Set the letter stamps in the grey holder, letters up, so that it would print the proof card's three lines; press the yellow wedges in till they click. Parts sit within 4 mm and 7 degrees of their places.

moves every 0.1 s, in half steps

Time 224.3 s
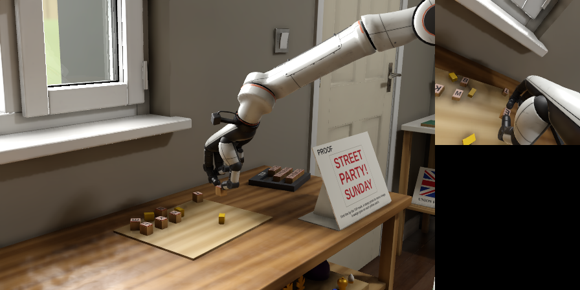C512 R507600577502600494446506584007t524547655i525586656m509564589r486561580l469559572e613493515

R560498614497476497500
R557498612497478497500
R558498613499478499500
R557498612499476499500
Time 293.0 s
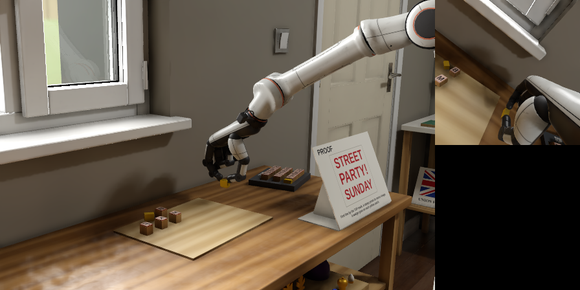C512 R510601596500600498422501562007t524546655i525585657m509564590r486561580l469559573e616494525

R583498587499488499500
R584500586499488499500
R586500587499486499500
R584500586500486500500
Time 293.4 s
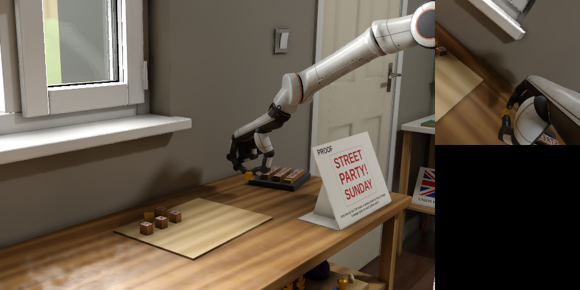C512 R526601613500600497417502555007t524546655i525585657m509564589r486561580l469559573e622495533

R581500586500488500500
R574502576499492499500
R563506565499494499500
R542510543501494499500
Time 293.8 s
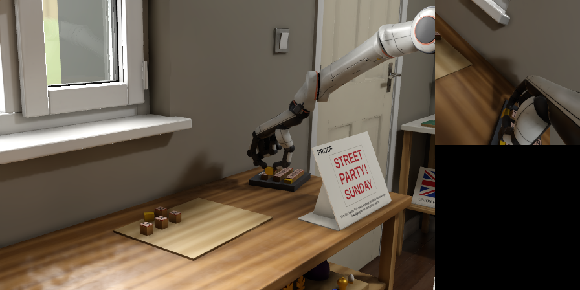C512 R544602632500600496412502548007t524546655i525585657m509564589r486561580l469559573e625498542

R525514523
R512510508
hold
hold
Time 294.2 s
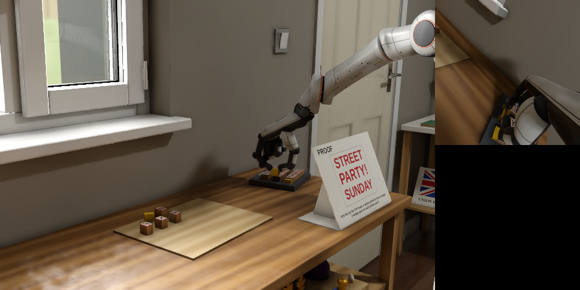C512 R548604636501600497411502546007t524546655i525585657m509564589r486561580l469559573e626499544

hold
hold
hold
R500498494
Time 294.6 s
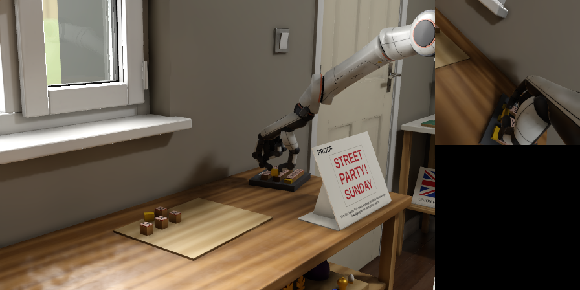C512 R548604635501600497411502546007t524546655i525585657m509564589r486561580l469559573e626499544

hold
hold
hold
R503504497497498503500
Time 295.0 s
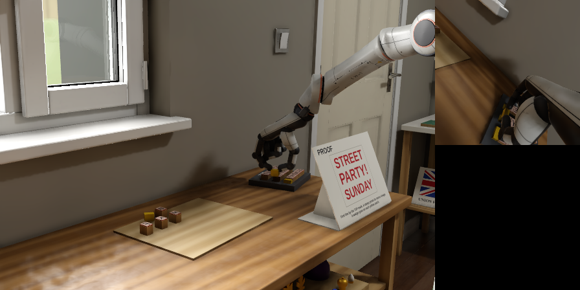C512 R547604635501600497411502546007t524546655i525585657m509564589r486561580l469559573e626499544

R506510497496498504500
R506510500
R506508503
R503506503
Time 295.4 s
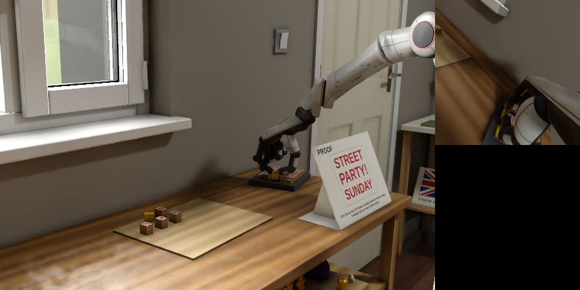C512 R548607635499600495411502546007t524546655i525585657m509564589r486561580l469559573e626500545

R503506500
R501506499
R501506499
R500506497
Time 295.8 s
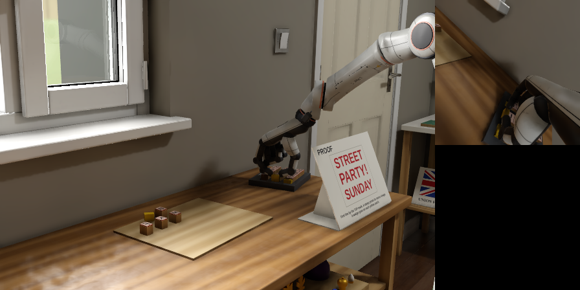C512 R548609635499600495411501546007t524546655i525585657m509564589r486561580l469559573e626501546

R500504497
hold
hold
Rt501507497i501494497
Rt499500500i500499500
